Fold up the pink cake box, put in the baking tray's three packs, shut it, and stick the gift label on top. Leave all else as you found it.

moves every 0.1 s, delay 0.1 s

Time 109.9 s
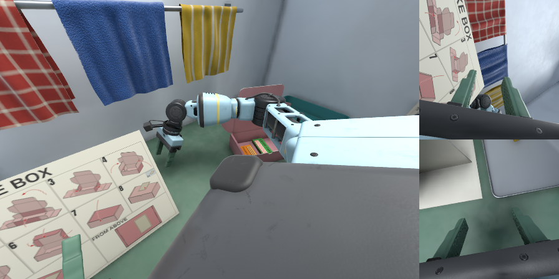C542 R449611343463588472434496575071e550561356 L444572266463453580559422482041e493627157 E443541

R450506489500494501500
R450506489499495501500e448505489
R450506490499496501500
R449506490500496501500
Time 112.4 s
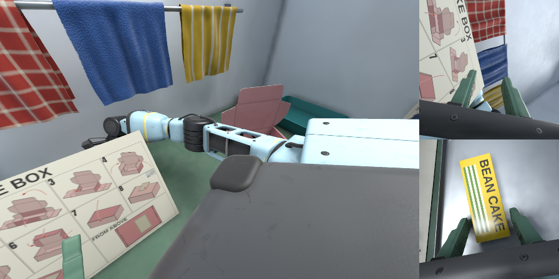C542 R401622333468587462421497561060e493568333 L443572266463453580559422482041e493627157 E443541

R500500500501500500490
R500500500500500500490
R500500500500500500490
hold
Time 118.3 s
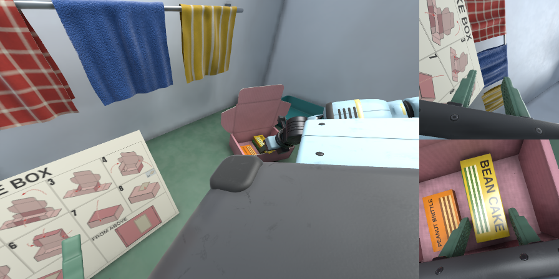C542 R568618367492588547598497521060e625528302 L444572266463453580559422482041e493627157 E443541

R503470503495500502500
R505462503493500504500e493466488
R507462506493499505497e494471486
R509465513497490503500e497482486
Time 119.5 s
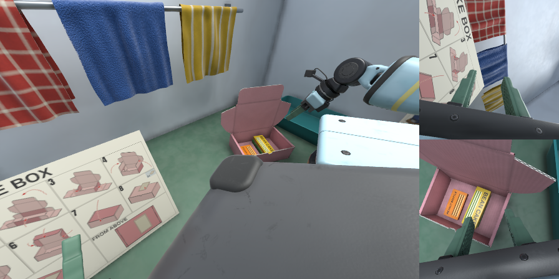C542 R586577377458585531563503578049e629535286 L443572266463453580559422482041e492627157 E443541

R528477518504474505500
R525484525504475505496
R518493528503478505500
R513502528502480504500
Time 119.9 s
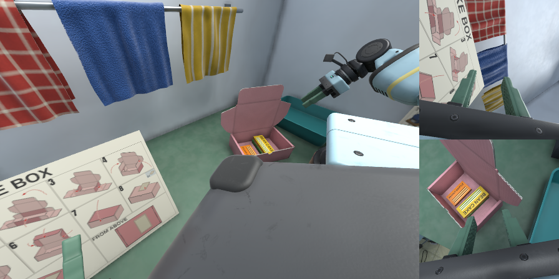C542 R598567385442579517529501596041e627540298 L443572266463453580559422482041e492627157 E443541

R509505526502483503500
R504504516501491502500
hold
hold
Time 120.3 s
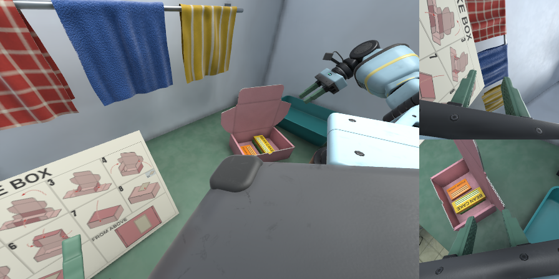C542 R601568394435576507510500599041e620541316 L443572266463453580559422482041e493627157 E443541

hold
R500501501500500499500
R499501501
R497500501 B500499498
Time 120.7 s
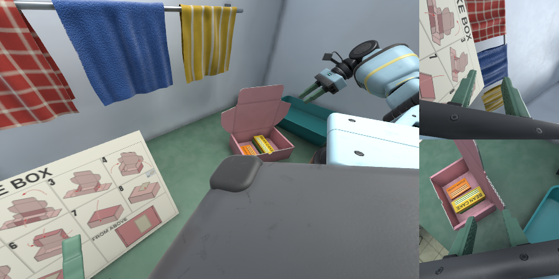C542 R601568394436576507510500599041e620541316 L443572266463453580559422482041e493627157 E443541

R495500500 B499498497
R493500501500499500500 B499497496
R491501501 B499497495
R489500501500498500500 B499496494
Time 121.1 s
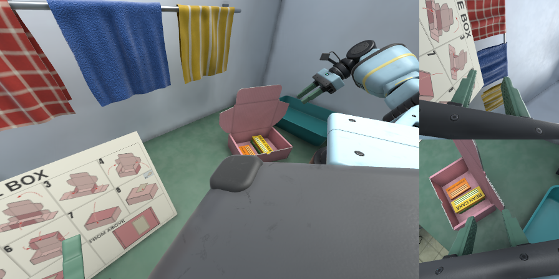C542 R598568394436576507510500600041e619541316 L443572266463453580559422482041e492627157 E443541

R487500500 B499496493
R485500500500498500500 B499495492
R484500500500498500500 B498494490
R482500501500498500500 B498493489
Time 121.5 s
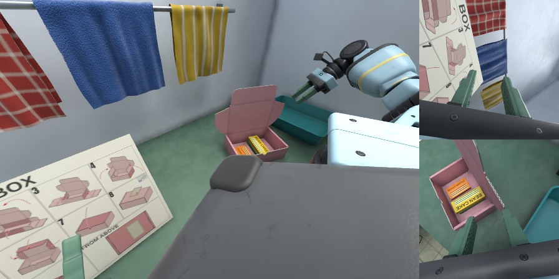C542 R592568394436577505507499600041e619541316 L443572266463453580559422482041e493627157 E443541

R481501500500498500500 B498493489
R478500500500497500500 B498493488
R476500500500497500500 B498492487
R475500499500497500500 B497491485
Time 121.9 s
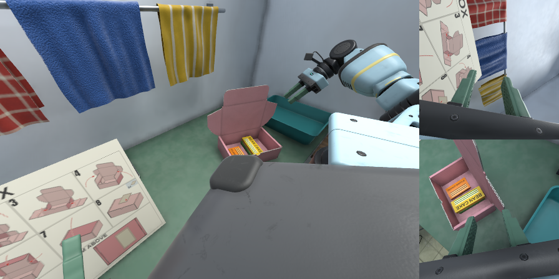C542 R583568394436577502503499600041e618542317 L443572266463453580559422482041e493627157 E443541

R474501499500497501500 B497490485
R473500499500497501500 B497490484
R471500499500497500500 B497490483
R469500498500496500500 B497489482
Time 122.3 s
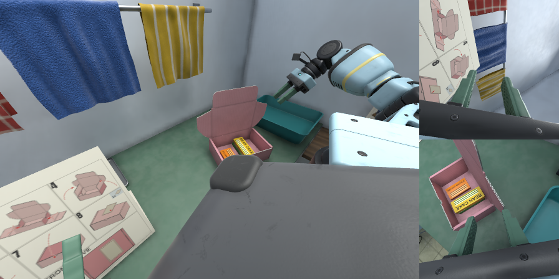C542 R572568394435576500499499600041e617542319 L443572266463453580559422482041e492627157 E443541

R468500497500496500500 B497489481
R467500497500496500500 B497488481
R466500496500496500500 B496488480
R465500495500496500500 B496487479
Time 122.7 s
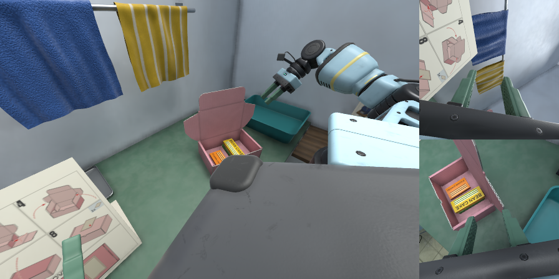C542 R557568392436577496493499600041e614542322 L443572266463453580559422482041e493627157 E443541

R464500495500496500500 B496487479
R462500494500496500500 B496486479
R461500493500496501500 B496486478
R462500492500495501500 B496486477
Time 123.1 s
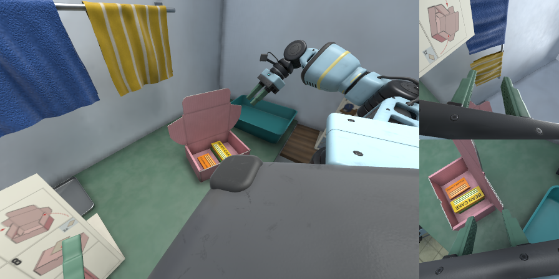C542 R541568389437577492487500599041e611542327 L443572266463453580559422482041e493627157 E443541

R461500491500495500500 B496486476
R459500491500495500500 B496485476
R459500490500495500500 B496485476
R460500489500495500500 B495485476
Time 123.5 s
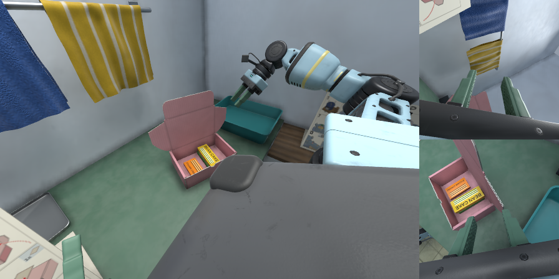C542 R524568385437577487479500598041e605542333 L443572266463453580559422482041e493627157 E443541

R460500488500495500500 B495485475
R459500487500495501500 B495485475
R458500486500495501500 B496485475
R459500485500495500500 B496484475
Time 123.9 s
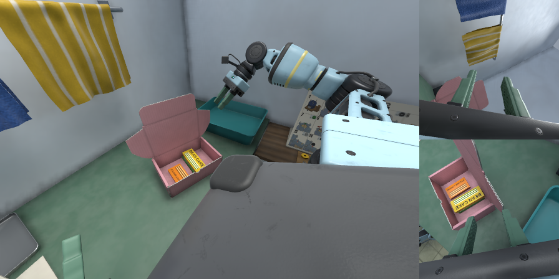C542 R506569380438577482472500596041e597542340 L443572266463453580559422482041e492627157 E443541

R459500485500495500500 B495484475
R460500484500495500500 B495485475
R461500483500495500500 B495485475
R460500482500495500500 B495485474
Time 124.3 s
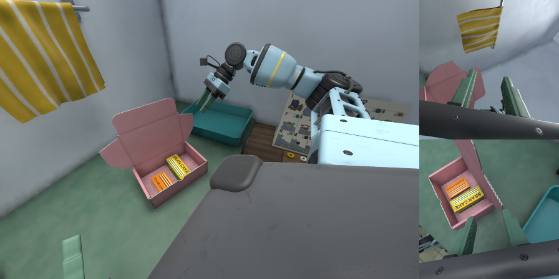C542 R489568373440577477465500594041e586543347 L443572266463453580559422482041e492627156 E443541

R460500482500496501500 B496484475
R462500481500496501500 B496484475
R463500481500495500500e471502511 B496485476
R463500480500495500500e469499510 B495485476
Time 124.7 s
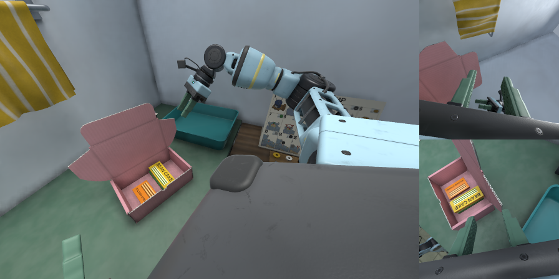C542 R472569364441576473458500591041e574545352 L443572266463453580559422482041e493627156 E443541

R463499479501495500500 B495485476
R465500479501495500500 B496486476
R467501480500496500500 B496486477
R466501479500496500500 B496486477
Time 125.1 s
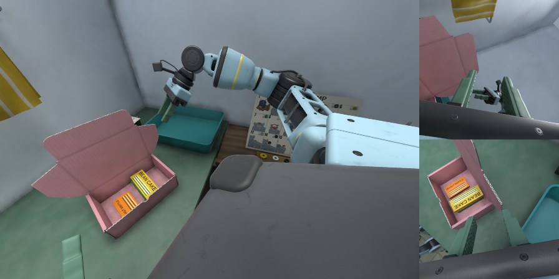C542 R456568356444577470452499587041e560545356 L443572266463453580559422482041e492627157 E443541

R468500479500496501500 B496486478
R470500479500496501500 B496487478
R471500479500496500500e472499500 B496487479
R472499479500496500500e471497499 Le499500500 B496488480
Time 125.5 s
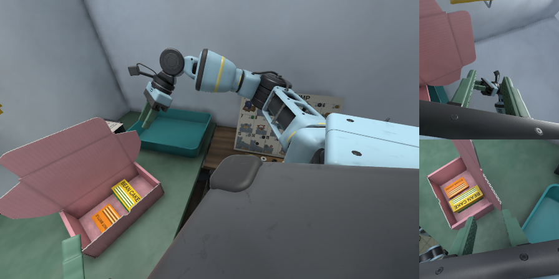C542 R443569346445577466446499584041e547546357 L443572266463453580559422482041e493627157 E443541

R473500480500496500500e472498499 B497488481
R474501480500496500500e473500498 Le498503500 B497488481
R475498481500496500500e473500496 B497489482
R477499481500497500500e477498496 B497490483
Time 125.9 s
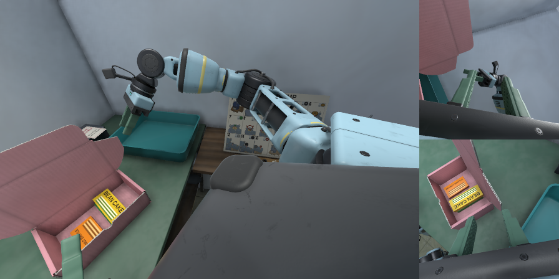C542 R431568337448577463441499581041e535545356 L444571266463453580559422482041e492628157 E443541

R479502481500497500500 Le500500500 B497490484
R480500482500497501500 B497490484
R481499484500497501500 B497491485
R482502484500497500500 B497491486
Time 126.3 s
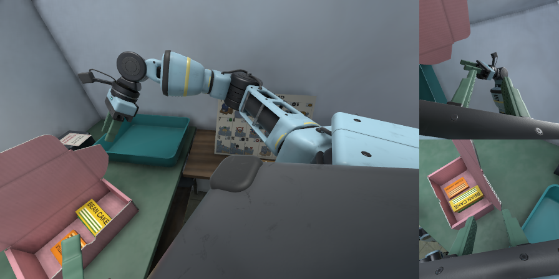C542 R422568329449576460437499578041e525544354 L443572266463453580559422482041e492627157 E443541

R483499485500497500500 B498492487
R485499486500498500500 B498493488
R487500488500498500500 B498494489
R488500488 B498494490
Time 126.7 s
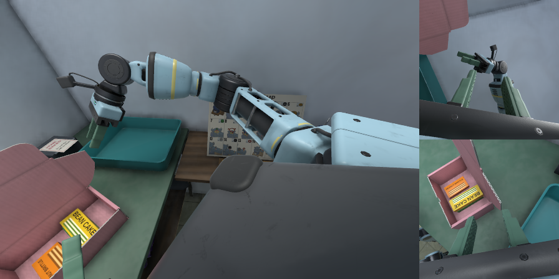C542 R415568323451576458434500575041e517545352 L443572266463453580559422482041e493627157 E443541

R490500489500499500500 B499494491
R491500491500499500500 B499495493
R492500492500498500500 B499496494
R493500493 B499497495
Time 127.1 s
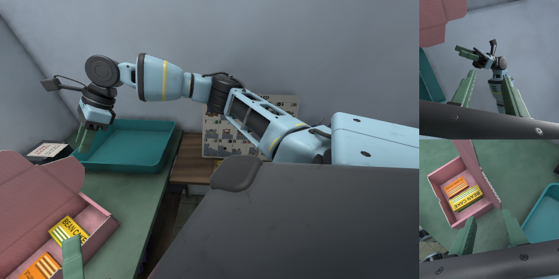C542 R411568319452576457433500574041e512545349 L443572266463453580559422482041e493627157 E443541

R495500494 B499497495
R496500497
R498500498 B500499498
R498500498
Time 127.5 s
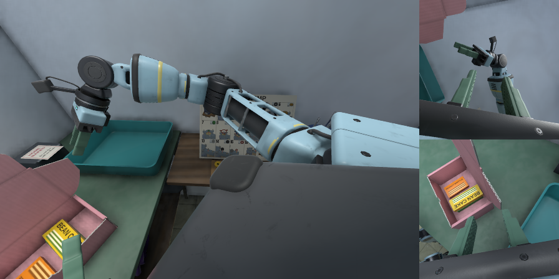C542 R409568317453576456432500573041e509545348 L443572266463453580559422482041e492627157 E443541

R499500499500499500500
R500500500
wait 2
E504500
E521500
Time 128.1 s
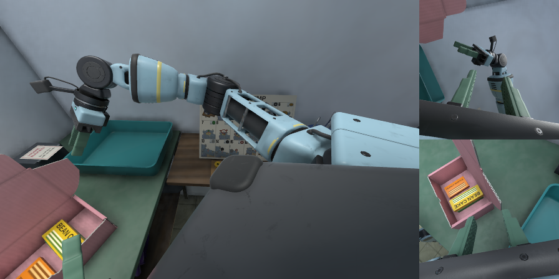C542 R409568316453576456431500573041e509545348 L443572266463453580559422482041e493627157 E443541

E549500
E583500
E613500
E634500
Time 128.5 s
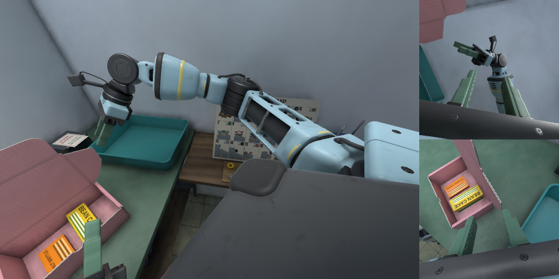C542 R425568331446576464445500583041e529545345 L451572275477453585556422472041e481627160 E452541

E644500
E641500
E626500
E599500
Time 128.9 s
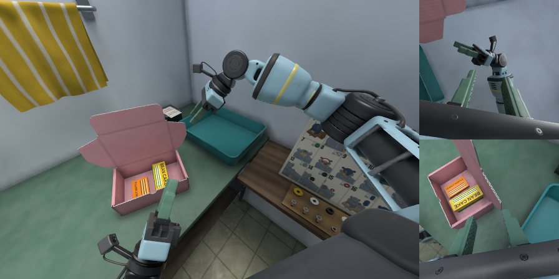C542 R495568356436576501500500600041e590545310 L486572296528453584530422446041e446627183 E486541

E564500
hold
hold
hold
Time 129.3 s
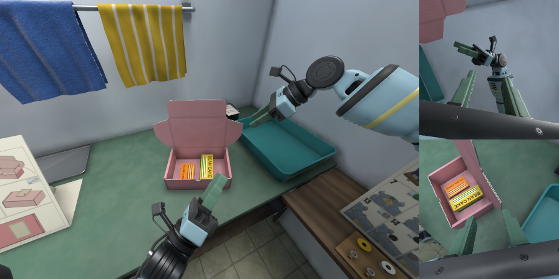C542 R539568351440576523535500594041e613545275 L510572298555453569510422439041e435627205 E506541

hold
hold
hold
L485512503500499506500
L470525505500498512500
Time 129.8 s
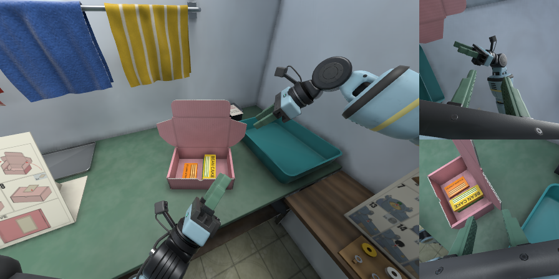C542 R541568351440576523536500593041e613545274 L511572298556454568510422439041e434627206 E507541

L463528507501497515500
L463526509501497517500
L463524511502498520500
L462522514502499521500
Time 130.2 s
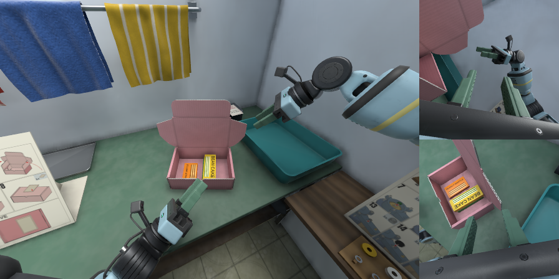C542 R541568351440576523536500593041e613545274 L495584301564468570531427439041e413624207 E507541

L462520519502499523500
R498499501501500499506 L464517522502499526500
R492493502505503495500 L467514527502500528500
R484487503509505491511 L469512531502500528500
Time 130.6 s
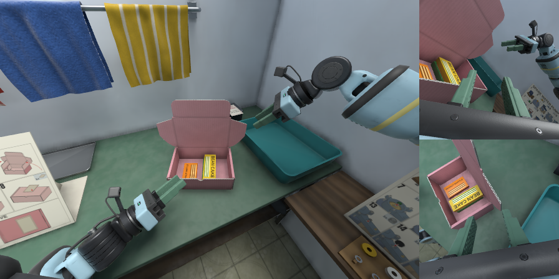C542 R540568351441577525537498593047e613545274 L479592309571491570555445437041e385610218 E507541

R480482504512505489500 L469510534502500527500
R481480505513504489505 L470508535501500527500
R484480505512503489500 L472504534499500525500e477438540
R486482504511503490506 L473501532498500522500e487450529
